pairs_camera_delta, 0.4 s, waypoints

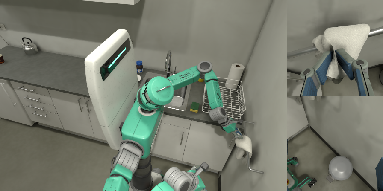R 271 375 823, 70 32 64, 33 66 -68, 116. L 601 256 1186, 72 67 18, -37 59 -72, 5. Base. Camera 1997, 0 -77 -64

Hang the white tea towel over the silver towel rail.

R: position x=+1 y=+1 z=+0 rotation rx=-0.1 ry=+0.0 rz=+0.0 | L: position x=-12 y=+50 z=+45 rotation rx=+0.5 ry=-0.3 rz=+0.9 grip=-5 | base forward=+1 left=+0 turn_left=+0.0
